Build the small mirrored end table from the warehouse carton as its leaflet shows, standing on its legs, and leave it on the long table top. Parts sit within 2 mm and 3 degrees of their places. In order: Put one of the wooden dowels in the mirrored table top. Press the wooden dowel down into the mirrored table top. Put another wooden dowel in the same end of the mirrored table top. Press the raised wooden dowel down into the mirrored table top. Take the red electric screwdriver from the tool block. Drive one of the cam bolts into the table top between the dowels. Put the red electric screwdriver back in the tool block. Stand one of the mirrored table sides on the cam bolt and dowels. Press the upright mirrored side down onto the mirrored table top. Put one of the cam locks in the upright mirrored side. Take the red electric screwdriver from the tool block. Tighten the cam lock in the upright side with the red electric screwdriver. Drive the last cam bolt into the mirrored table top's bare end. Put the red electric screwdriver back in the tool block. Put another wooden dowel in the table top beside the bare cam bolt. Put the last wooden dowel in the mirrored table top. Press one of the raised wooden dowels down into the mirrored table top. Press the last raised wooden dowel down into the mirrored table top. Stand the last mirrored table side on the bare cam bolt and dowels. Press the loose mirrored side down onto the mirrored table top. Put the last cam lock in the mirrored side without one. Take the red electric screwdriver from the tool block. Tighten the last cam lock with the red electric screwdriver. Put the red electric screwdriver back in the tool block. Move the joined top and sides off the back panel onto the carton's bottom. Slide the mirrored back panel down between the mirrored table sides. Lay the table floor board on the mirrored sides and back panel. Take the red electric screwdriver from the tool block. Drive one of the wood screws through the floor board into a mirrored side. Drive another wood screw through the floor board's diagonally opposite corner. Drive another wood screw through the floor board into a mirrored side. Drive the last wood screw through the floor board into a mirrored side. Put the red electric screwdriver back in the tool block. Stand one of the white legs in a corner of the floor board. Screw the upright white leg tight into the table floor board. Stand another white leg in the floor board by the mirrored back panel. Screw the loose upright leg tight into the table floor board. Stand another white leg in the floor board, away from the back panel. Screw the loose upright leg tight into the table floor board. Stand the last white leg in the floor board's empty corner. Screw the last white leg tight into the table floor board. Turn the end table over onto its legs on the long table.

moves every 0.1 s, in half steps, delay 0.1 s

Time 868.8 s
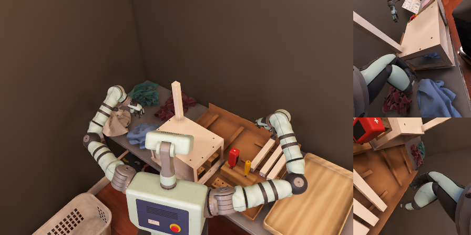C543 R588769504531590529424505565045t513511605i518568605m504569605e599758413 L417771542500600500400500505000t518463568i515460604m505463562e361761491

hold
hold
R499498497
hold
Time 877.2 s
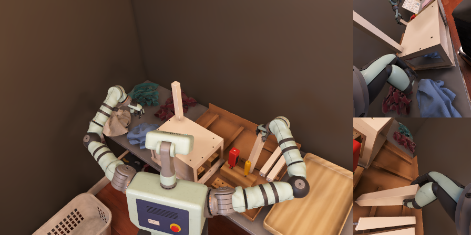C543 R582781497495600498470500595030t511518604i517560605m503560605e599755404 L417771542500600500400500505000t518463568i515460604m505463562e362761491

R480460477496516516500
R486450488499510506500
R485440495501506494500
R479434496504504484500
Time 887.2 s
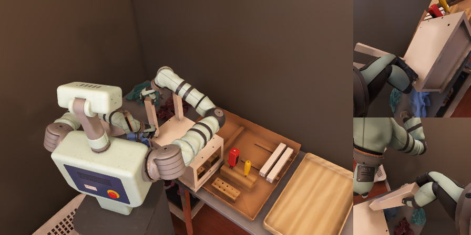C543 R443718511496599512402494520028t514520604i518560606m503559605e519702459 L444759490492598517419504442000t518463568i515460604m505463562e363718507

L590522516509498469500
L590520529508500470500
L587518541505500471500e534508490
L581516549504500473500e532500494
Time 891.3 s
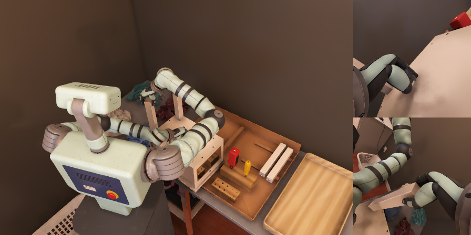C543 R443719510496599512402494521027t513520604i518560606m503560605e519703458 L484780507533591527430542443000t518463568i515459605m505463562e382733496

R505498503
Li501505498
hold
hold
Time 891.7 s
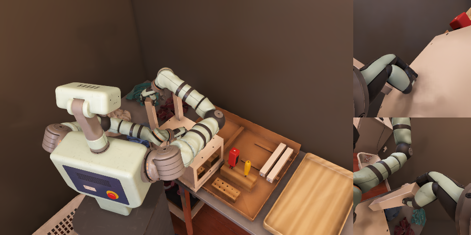C543 R444719511496599512402494521027t513520604i518560606m503560605e519703458 L484780507533591527430543443000t518463568i514459605m505463562e382733496

R501498498
L500518500
R501500498 Li501506498
R501502498
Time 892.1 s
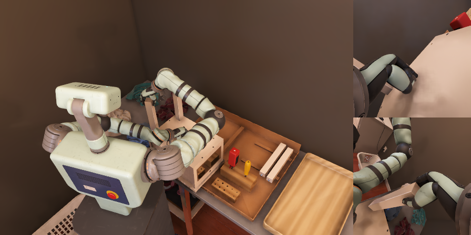C543 R443720510496599512402494521027t513520604i518560606m503560605e519703458 L484780507533590527430543443000t518463568i514458605m505463562e382734496

R501502498
R502502501
R502502501
hold
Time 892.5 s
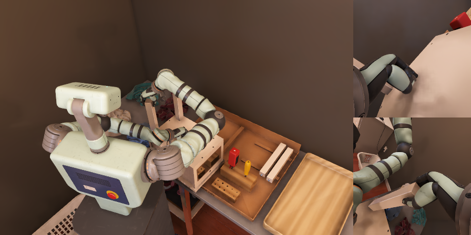C543 R443721510496599512402494521027t513520604i518560606m503560605e519704458 L484780507533591527430543443000t518463568i514459605m505463562e382734496

hold
hold
hold
hold
hold
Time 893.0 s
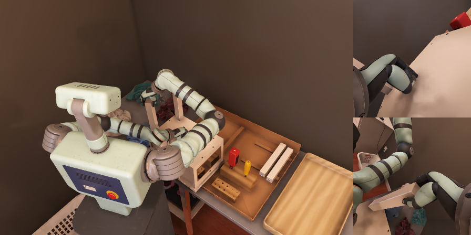C543 R443721510496599512402494521027t513520604i518560606m503560605e519704458 L484780507533591527430543443000t518463568i514459605m505463562e383734496

R502502501
R504504502500496500500
R504504502500482500500
R504504502500468500500
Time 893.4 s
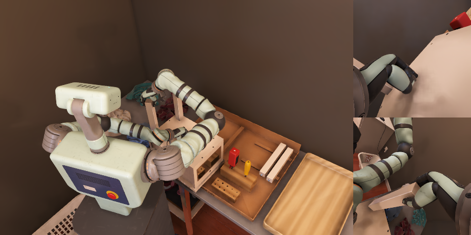C543 R444721510496599512402494518027t512520604i518560606m503560605e519704458 L484780507533591527430543443000t518463568i514459605m505463562e383734496

R504504502498464499500e480508513
R503504504498464499500
R503504504500476500500
R502504501500498500500
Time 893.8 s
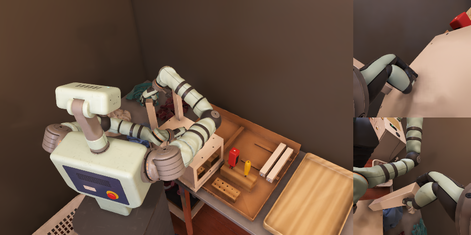C543 R444721511493599510400493492027t512520604i518560606m503560605e515705461 L484780507533590527430543443000t518463568i514459605m505463562e383734496

R501504498501540498500
R501504498499578497500
R501504498500594500500e534488477
R498504499502598501500
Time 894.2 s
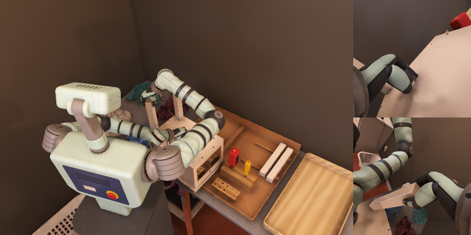C543 R444721510499599512408494539027t512520604i518560606m503560605e521703457 L484780506533590527430543443000t518463568i514459605m505463562e382734496

R497504501500598500500
R496504503500598500500e485452517
R496504504500598500500
R496504504500598500500
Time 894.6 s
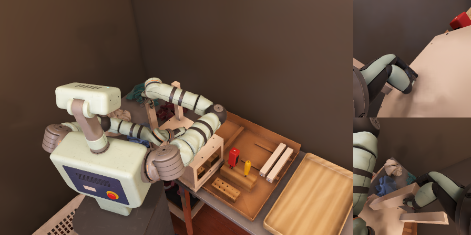C543 R443721510507599510450494586027t511520604i518560606m503560605e520696458 L484780506533590527430543443000t518463568i514459605m505463562e383734496

R498504504501600498500t506538482m502484494
R500504504501598498500
R501504507501598498500
R502504505499598497500 Li501506497
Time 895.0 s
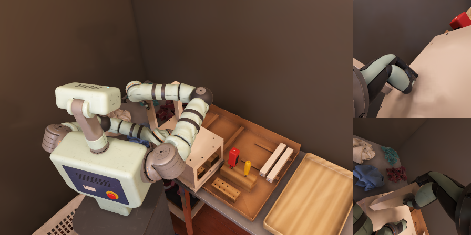C543 R442721511512599504522494597027t511520604i518559605m505560605e507678466 L484780506533590527430543443000t518463568i514459605m505463562e383734496

R502504505499600497500
R504506504499600497500e382420495 Li501508497
R506506505499598497500t507538482m499484495e368422482 Li502510496
R506504505500592500500e378448480
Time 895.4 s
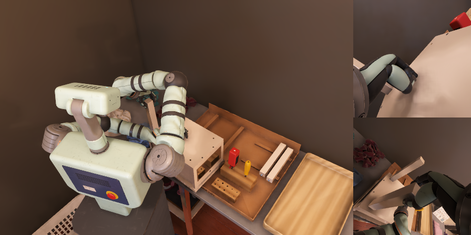C543 R442721511512599494582493557027t511520604i519559605m505560605e483658467 L484780506533590527430543443000t518463568i514458605m505463562e383734496

R504502504502558501500 Li501509497
R503502504502520501500
R506500501
R506496501 Li502510496
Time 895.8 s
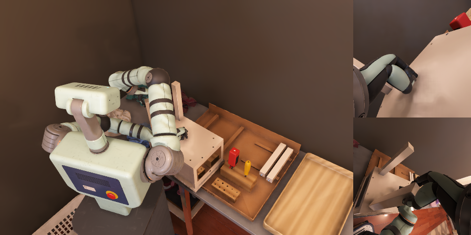C543 R443721512510599491596493525027t513520604i518559605m504560605e467651464 L484780506533590527430543443000t518463568i514459605m505463562e383734496

R504492500t507539481m500484494
R502490501
R502488501
Li501509496
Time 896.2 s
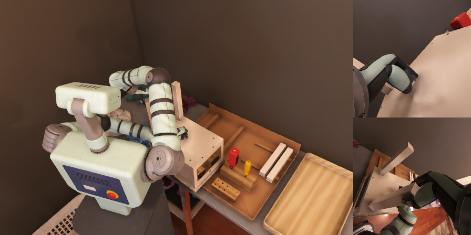C543 R443721512509599491596493526028t515519604i518560606m504559605e467651464 L484780507533590527430543443000t518463568i515459605m505463562e383734496

hold
Li502509496
R501488498 Li502510496
hold
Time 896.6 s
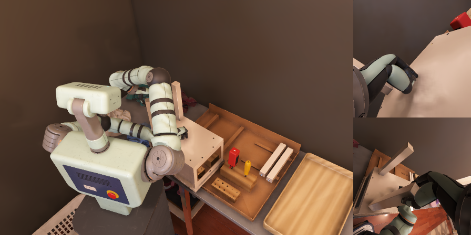C543 R443720512509599491596493526027t515519604i518560606m504559605e467651464 L484780507533590527430543443000t518463568i515459605m505463562e383734496

hold
hold
hold
R504496497
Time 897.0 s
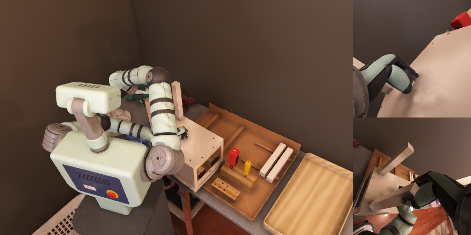C543 R443720512509599491596493526027t516519604i518560606m504559605e467650464 L484780507533590527430543443000t518463568i516460605m505463562e382734496

hold
Rt503539481
hold
R503496499
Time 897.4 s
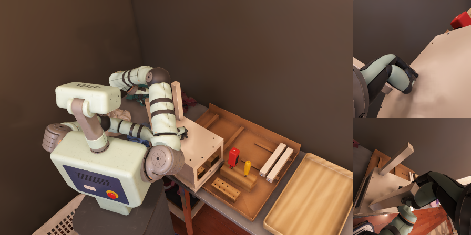C543 R443721512509599491596493526027t515519604i518560606m504559605e467651464 L484780507533590527430543443000t518463568i516459605m505463562e382734496

hold
R504496497 Li500509496
hold
Li500510496
hold
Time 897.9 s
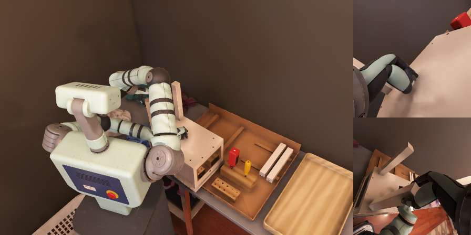C543 R443721512509599491596493525027t515519604i518560606m504559605e467651464 L484780507533590527430543443000t518463568i514459605m505463562e383734496

hold
hold
Rt501521493i499486496m500492497 Li501509496
Rt501500500i500499500m500499500
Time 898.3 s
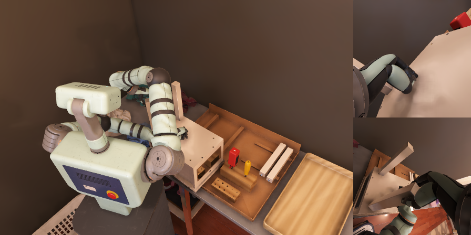C543 R443721512509599491596493525027t515519604i518560606m504559605e467651464 L485780507533590527430543443000t518463567i514460604m505463562e383734496

R503498499t500499500i500501500m500501500 Li501508497
Rt500499500i500502500m500502500
Rt500499500i500502500m500503500
R500498500t500499500i500503500m500503500
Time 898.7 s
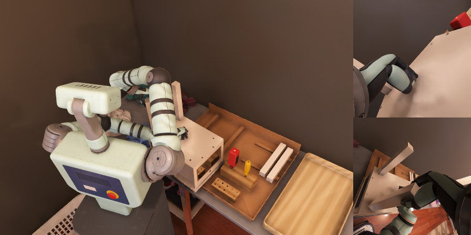C543 R443721512509599491596493525033t515516604i518562606m504561606e467651464 L485780507533591527430543443000t518463567i514460605m505463562e383734496

Rt499493500i500507500m500508500
Rt498489500i500512500m500512500
Rt498485500i500515500m500516500 Li501508496
Rm500511500 Li501508496
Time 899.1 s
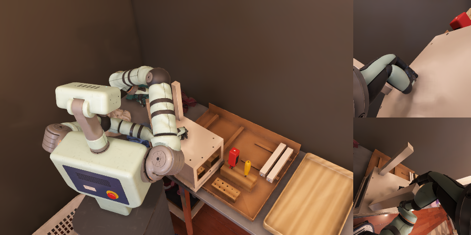C543 R443721512509599491596493525055t514506605i518574606m504573606e467651464 L485780507533591527430543443000t518463567i514460604m505463562e383734496

Li501507497
hold
Li501509495
Li501508496
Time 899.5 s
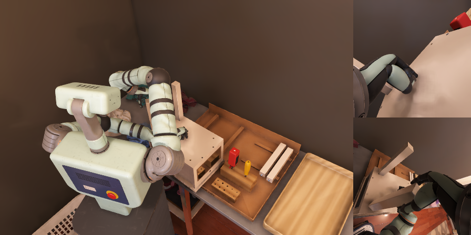C543 R443721512509599491596493525067t513500605i518579606m504579606e467651464 L484780506533590527430543443000t518463568i514459605m505463562e383734496

R505494498503502504500 Li500507497
R507490495511502510500e515476487 Li502510496
R506488492513500513500e522470482
R507492495510494512500e523476485
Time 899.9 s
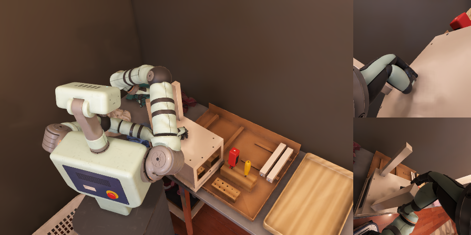C543 R443720512505600496597496524067t513499604i518579606m504579606e469648463 L484780507533590527430543443000t518463568i514458605m505463562e383734496

R505496498505470507500e531480486 Li502511496
R503498499501432503500 Li500507497
R503498499499406502500 Li501509496
R505498498499398502500 Li501510496
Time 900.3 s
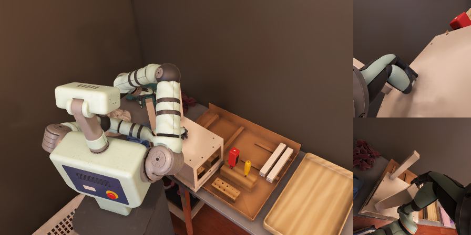C543 R443719511501600500582499557067t513499604i518579606m504579606e477644460 L484780507533590527430543443000t518463568i514459605m505463562e383734496

R504498497499396502500e628558499
R503498499499394502500
R502498501501394503500
R502498501501394503500
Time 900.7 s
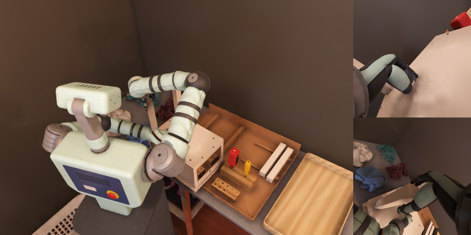C543 R443719511500600500506500600067t513499604i518579606m504579606e509660458 L485780507533591527430542443000t518463567i514461604m505463562e383733496

R502498501500396500500
R502500501499396502500
R502500501499394502500
R502500501499394502500
